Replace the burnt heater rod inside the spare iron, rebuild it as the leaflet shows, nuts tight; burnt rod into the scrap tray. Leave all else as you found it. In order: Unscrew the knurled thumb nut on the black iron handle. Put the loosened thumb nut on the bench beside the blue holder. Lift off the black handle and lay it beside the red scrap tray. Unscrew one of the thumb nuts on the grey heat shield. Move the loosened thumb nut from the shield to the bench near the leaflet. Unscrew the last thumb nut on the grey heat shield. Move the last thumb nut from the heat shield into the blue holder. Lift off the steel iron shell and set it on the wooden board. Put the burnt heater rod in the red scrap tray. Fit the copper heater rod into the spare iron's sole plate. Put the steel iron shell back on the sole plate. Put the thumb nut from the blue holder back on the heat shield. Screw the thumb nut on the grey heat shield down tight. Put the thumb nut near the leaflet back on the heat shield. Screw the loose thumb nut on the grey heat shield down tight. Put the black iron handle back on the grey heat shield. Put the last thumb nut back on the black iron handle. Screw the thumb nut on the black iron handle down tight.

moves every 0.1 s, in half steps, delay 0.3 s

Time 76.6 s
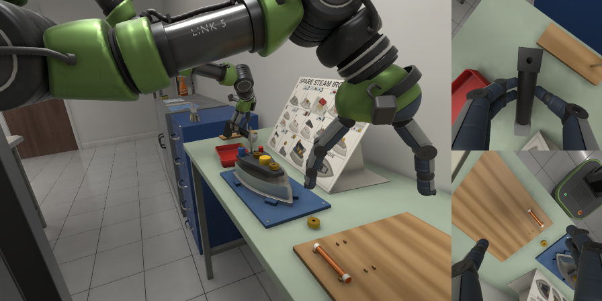C520 R544542324500600500406500534126t500428645i512571647m488571646e442494316 L509569496473594520563502578023t500519644i512480646m488479646e442479440

hold
L496498498
hold
hold
L497498499t500490497i500510497m500510497
Lt500499500i500501500m500501500
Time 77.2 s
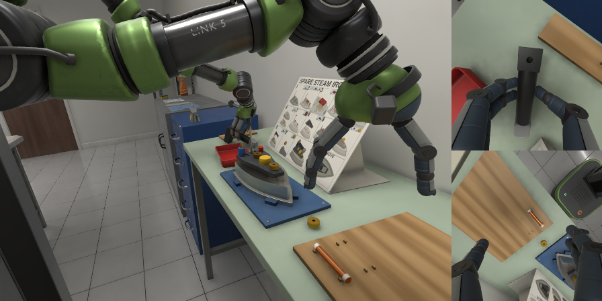C520 R544542324500600500406500534126t500428645i512571647m488571646e442494316 L509574496473594520563501577023t500519644i512480646m488480646e445476441

Lt500501500i500499500m500499500
Lt500502500i500497500m500497500
Lt500503500i500496500m500496500
Lt500508500i500492500m500492500
Lt500512500i500491500m500491500
Lt500509500
